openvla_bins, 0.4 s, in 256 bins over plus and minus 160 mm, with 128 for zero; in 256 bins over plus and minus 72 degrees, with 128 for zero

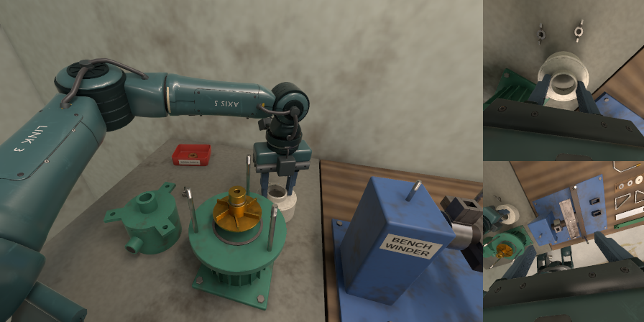R 329 -86 190, 0 82 57, 93 20 -30, 110. L 82 68 493, 0 82 57, 99 -7 9, 48. Base. Head 21 34. Camera 418, 0 -82 -57

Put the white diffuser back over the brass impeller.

128 128 128 128 128 128 255 128 71 88 128 128 128 89 128 128 128 128 128
